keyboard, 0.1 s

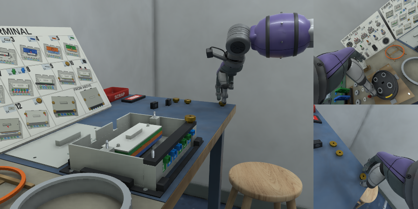R 222 216 909, 0 100 0, 4 0 100, 30, tips 15 24 125, 24 69 126, 7 69 125, -10 40 66. L -212 -10 151, 0 100 0, 91 0 -42, 96, tips 15 12 123, 21 -106 124, 4 -106 125, -13 -107 122. Base. Camera 245, 0 25 97, 100 1 0

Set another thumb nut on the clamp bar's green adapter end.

R> f2
